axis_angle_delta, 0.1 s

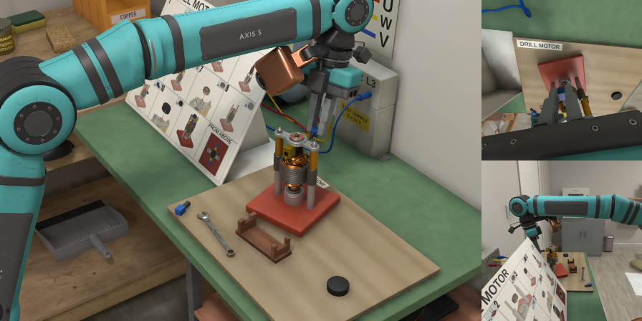R 756 12 158, -22 -12 -97, 48 -88 0, 12. Camera 175 -961 853, 33 76 -56, 92 -40 0

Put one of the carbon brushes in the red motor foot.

position: -0.2 -0.2 0.1; rotation: 0.40 -0.13 -0.91 1.1; gripper: 0.0
